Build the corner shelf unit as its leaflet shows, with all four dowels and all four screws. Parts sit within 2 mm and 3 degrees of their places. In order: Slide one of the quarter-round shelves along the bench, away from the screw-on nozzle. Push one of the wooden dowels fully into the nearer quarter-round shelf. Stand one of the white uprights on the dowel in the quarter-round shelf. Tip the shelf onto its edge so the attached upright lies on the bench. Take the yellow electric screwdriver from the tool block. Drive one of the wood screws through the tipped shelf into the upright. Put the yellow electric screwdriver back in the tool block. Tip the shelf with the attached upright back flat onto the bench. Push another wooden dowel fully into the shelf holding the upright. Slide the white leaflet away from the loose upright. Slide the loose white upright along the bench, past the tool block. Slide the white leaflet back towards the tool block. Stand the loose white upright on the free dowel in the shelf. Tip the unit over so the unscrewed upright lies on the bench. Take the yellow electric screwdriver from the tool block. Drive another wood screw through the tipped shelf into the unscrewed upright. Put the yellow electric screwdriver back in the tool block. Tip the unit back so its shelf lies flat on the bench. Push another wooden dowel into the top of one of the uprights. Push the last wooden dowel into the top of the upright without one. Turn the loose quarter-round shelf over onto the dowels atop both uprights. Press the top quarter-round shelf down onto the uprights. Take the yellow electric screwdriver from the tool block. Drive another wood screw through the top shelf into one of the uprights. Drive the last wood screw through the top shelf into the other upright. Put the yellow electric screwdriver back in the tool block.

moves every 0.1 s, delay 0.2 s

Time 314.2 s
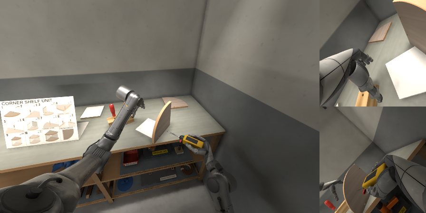C533 R541625356417502555554486583035t514523633i524574635m507575635r488571631e562653223 L460617415489599509459504409104t509510633i525388635m506387635r489387631e426620324 E520533

Rt506548480
R500498498t506548480
Rt506548480
Rt506548480
Rt506548480 L501499498
Rt505548480
Rt505548480 L501499498
Rt505548480
Rt505548480
R501498499500500499500t505548480
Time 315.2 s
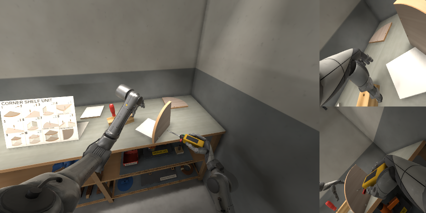C533 R541624356416501555554486583035t514523633i524574635m507575635r488571631e563653223 L460616414488599509460504409104t509510633i525388635m506387635r489387631e426619325 E520533

R503494503500499495500t505548480e514498508
R505490507500498489500t505548480e527496515
R506487509500498485500t505548480e535493519
R507485510500498483500t505548480e537490522
R507483511500498482500t505548480e534488524
R508483511501498482500t505548480e530487525
